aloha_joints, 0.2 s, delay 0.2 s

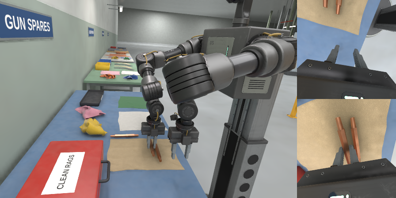R joints 74 -5 -113 88 -68 -15 95, 403 15 840, 0 0 -100, -100 4 0, 18. L joints 82 24 -118 133 -70 -26 104, 322 191 906, 0 -1 -100, -100 3 0, 45. Torso joints 846. Base. Camera 587 791 1351, -18 -93 -32, -98 17 7
[1.428, 0.425, -2.062, 2.314, -1.229, -0.462, 1.807, 0.41, 1.292, -0.083, -1.973, 1.532, -1.182, -0.261, 1.655, 0.17, 0.846, 0.000, 0.000, 0.000]

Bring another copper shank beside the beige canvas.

[1.428, 0.434, -2.064, 2.318, -1.229, -0.464, 1.802, 0.41, 1.288, -0.094, -1.973, 1.519, -1.182, -0.262, 1.654, 0.00, 0.846, 0.000, 0.000, 0.000]
